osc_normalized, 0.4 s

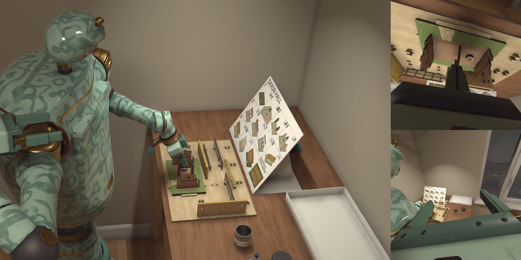R 107 -296 624, 84 53 -8, 53 -82 20, 110. L 343 309 79, 41 12 -91, -27 96 0, 3. Base. Camera 500 -1187 1276, -7 82 -57, 99 11 5

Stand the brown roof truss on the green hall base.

[0.000, 0.000, 0.000, 0.000, 0.000, 0.000, -1.00, 0.001, 0.001, -0.012, 0.008, 0.011, 0.000, 0.67, 0.000, 0.000, 0.000]
